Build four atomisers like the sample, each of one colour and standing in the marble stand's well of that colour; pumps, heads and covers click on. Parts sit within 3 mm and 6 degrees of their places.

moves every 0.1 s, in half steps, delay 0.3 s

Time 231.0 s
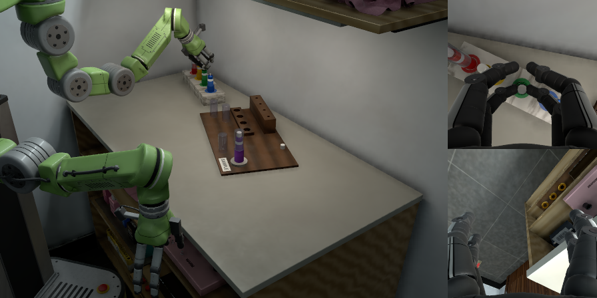C531 R463679428500600500528500596126t518426647i518574647m482574647r482426647e393631455 L480657682543580542570500428009t518512646i518487646m482488645r482512644e407643605

hold
hold
hold
hold
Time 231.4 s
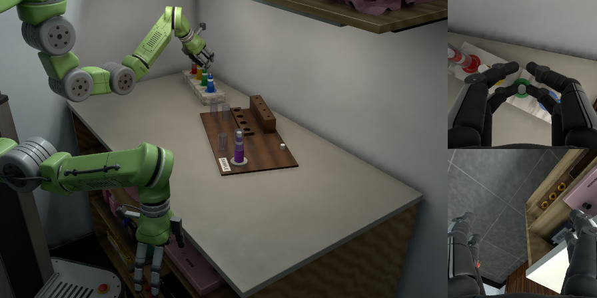C531 R464679429500600500528500596126t518426647i518574647m482574647r482426647e392631455 L480656683543580542570500428009t518512646i518487646m482487645r482512645e407642606

hold
L497496498
hold
hold
L498496499
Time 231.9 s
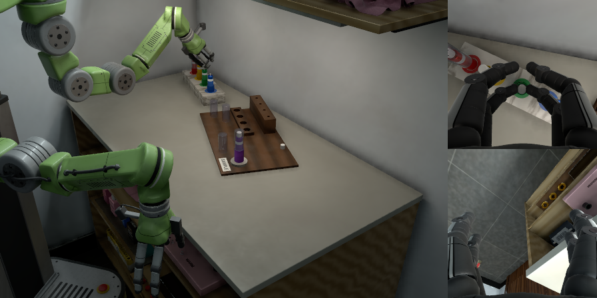C531 R463679429500600500528500596126t518426647i518574647m482574647r482426647e392631455 L480656683543580542570500428009t518512646i518487646m482487645r482512645e407642606

hold
Lt500510500i500490500m500500498r500500498
Lm500488499r500511498
Lm500489497r500510497
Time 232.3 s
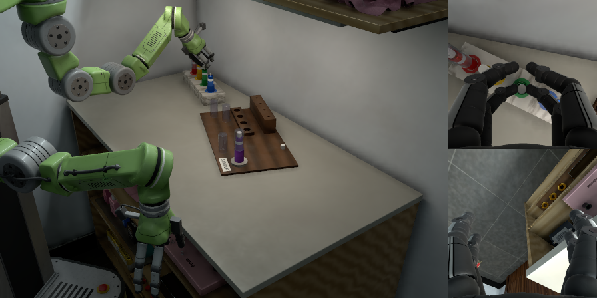C531 R463679429500600500528500596126t518426647i518574647m482574647r482426647e392631455 L480656683543580542570500428009t518512646i518487646m482487645r482512645e407642606

Lt500503500m500488498r500511497
Lm500494502r500507502
Li500499500m500499503r500502504
Lm500502503r500499504
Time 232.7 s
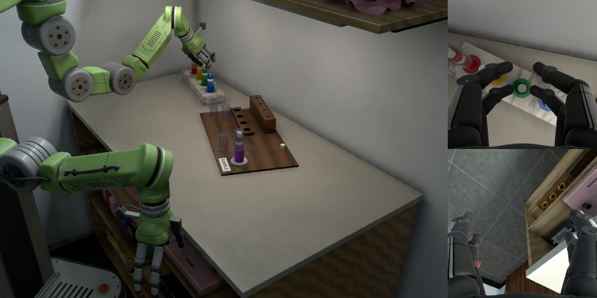C531 R463679429500600500528500596126t518426647i518574647m482574647r482426647e392631455 L480656683543580542570500428028t518522646i518478647m482478643r482521642e407642606

hold
Lm500502501r500498501
hold
hold
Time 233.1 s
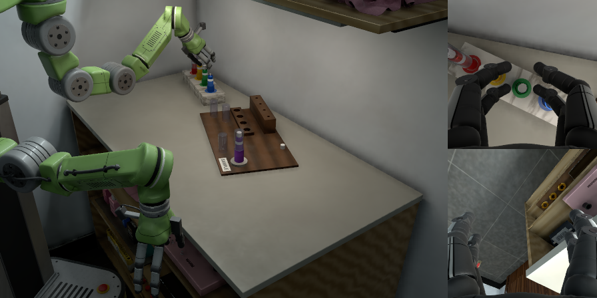C531 R463679429500600500528500596126t518426647i518574647m482574647r482426647e392631455 L480656683543580542570500428029t518523646i518477647m482475646r482524646e407642606

hold
L497474498t500499500i500502500m500501500r500499500
L500454493t500492498i500512497m500511497r500489497
L519448464500502500500t500499500i500502500m500502500r500498500
L539462429500504500500t500493498i500510497m500510497r500490497
L552478404500504500500t500503501i500495501m500496501r500504501
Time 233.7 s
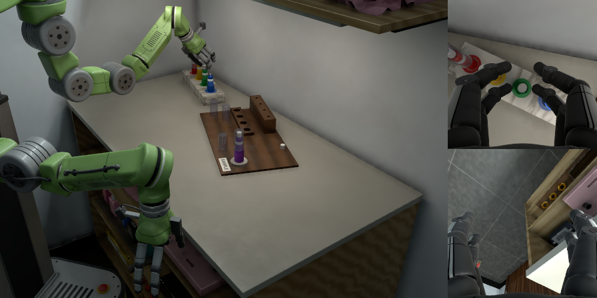C531 R463679429500600500528500596126t518426647i518574647m482574647r482426647e392631455 L480654683543580542570500428029t518522646i518477647m482477646r482523646e408641606

L557490398500504500500r500504501
L557500398i500494502
L556500400500504500500
L554504398500504500500m500499501
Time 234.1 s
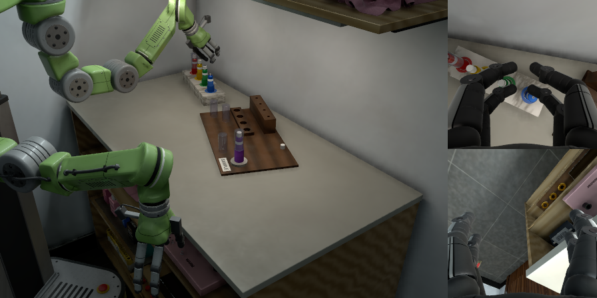C531 R463679429500600500528500596126t518426647i518574647m482574647r482426647e392631455 L487646671544580541569500427016t518517645i518485645m482484645r482515645e411639602

L554504398498504499500
L556506400498504499500
L556508400500504500500
L557508398500504500500
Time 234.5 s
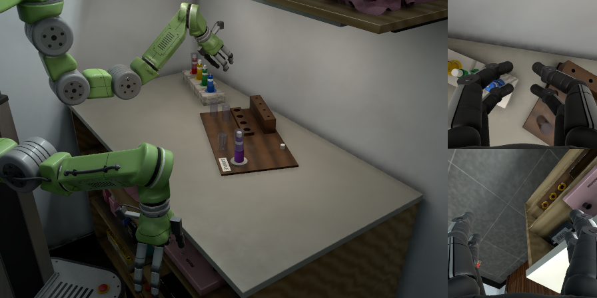C531 R464679429500600500528500596126t518426647i518574647m482574647r482426647e392631455 L499647650545580541567501426026t518521646i518479647m482479646r482521646e416640592

L557508398500504500500
L556508400498506499500
L553512400
L554510398498504499500
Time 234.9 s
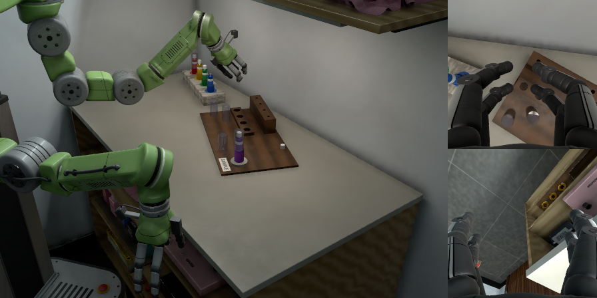C531 R463679429500600500528500596126t518426647i518574647m482574647r482426647e392631455 L511649629545580539565500424026t518521646i518479647m482479647r482521646e421640584

L556512400500504500500
L556514400500506500500
L554516401
L554516401500504497500
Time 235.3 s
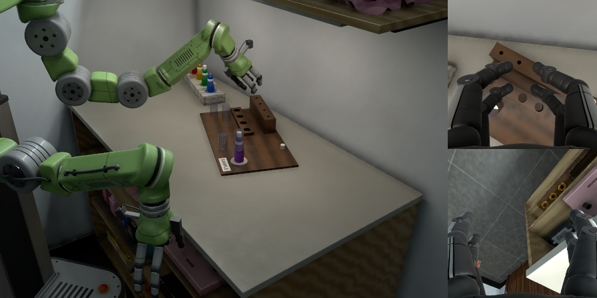C531 R463679428500600500528500596126t518426647i518574647m482574647r482426647e392631455 L522651609546580538563500422026t518521646i518479647m482479647r482521646e427639575

L554518401500504497500
L554522401498506499500
L551524406
L540526425498504499500
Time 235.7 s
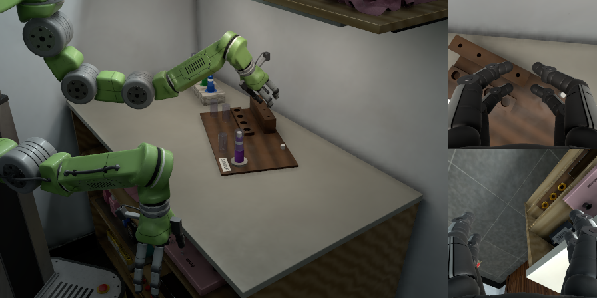C531 R463679428500600500528500596126t518426647i518574647m482574647r482426647e392631455 L534655588547580537561501421026t518521646i518479647m482479647r482521646e434635566

L525526449
L510516475
L503504492501502498500
L499498502
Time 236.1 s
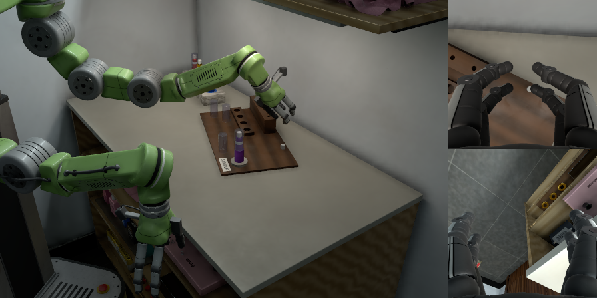C531 R464679428500600500528500596126t518426647i518574647m482574647r482426647e392631455 L545660569548580535559500419026t518521646i518479647m482479647r482521646e441630558

hold
hold
hold
hold
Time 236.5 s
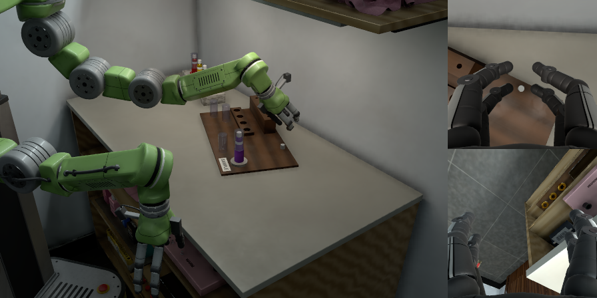C531 R463679428500600500528500596126t518426647i518574647m482574647r482426647e392631455 L547662566549580535558500419026t518521646i518479647m482479647r482521646e442630556

L498500503
hold
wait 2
L497508500
L497520500
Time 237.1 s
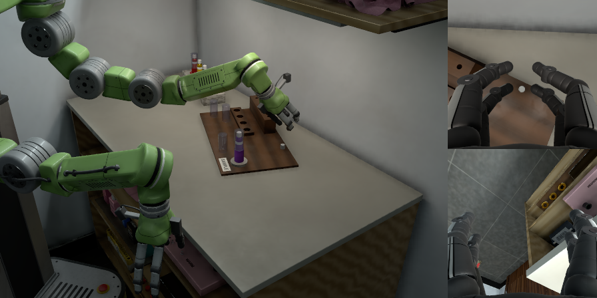C531 R463679428500600500528500596126t518426647i518574647m482574647r482426647e392631455 L547663567549580535558500418026t518521646i518479647m482479647r482521646e442630557

L494540501
L497552500
L497562500
L497560500498500499500
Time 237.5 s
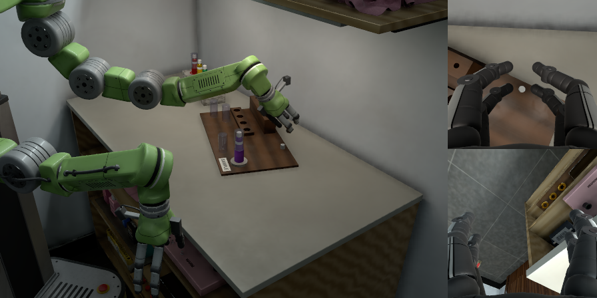C531 R463679428500600500528500596126t518426647i518574647m482574647r482426647e392631455 L547667567549580535558500418026t518521646i518479647m482479647r482521646e441632557

L497544500
L497524500
L497508500
hold
